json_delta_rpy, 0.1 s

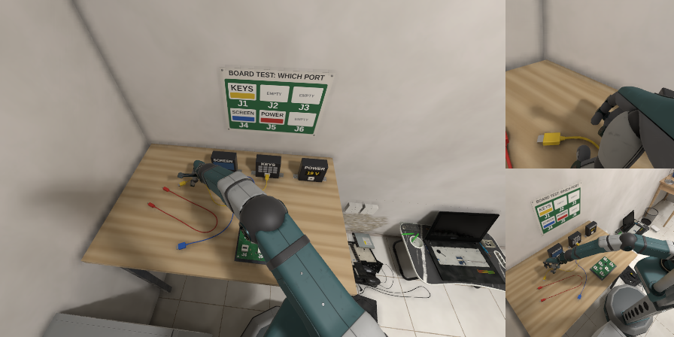R 273 773 42, -30 38 -87, 77 64 2, 22, tips 16 21 106, 16 73 108, 6 43 74. Base. Head 38 51. Camera 0 220 783, 50 39 -77, 61 -79 0

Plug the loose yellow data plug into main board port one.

{"arm": {"position": {"x": -5.0, "y": 4.9, "z": -3.3}, "rotation": {"roll": 0.3, "pitch": 0.2, "yaw": 0.0}}}
